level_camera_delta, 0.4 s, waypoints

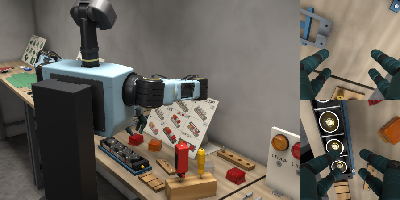R -78 661 1472, 0 100 1, 87 0 49, 30, tips 19 -23 131, 19 23 131, -19 23 131, -19 -23 131. L -269 701 1769, 0 100 0, -53 0 -85, 66, tips 19 41 130, 19 -42 131, -19 -41 131, -19 41 131. Base. Camera 1666, 0 33 94, 100 1 0

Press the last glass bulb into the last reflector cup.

R660462460500533500501t500500500i500501500m500501500r500499500 L500500500500500500501t500500500i500499500m500499500r500501500 B500500500
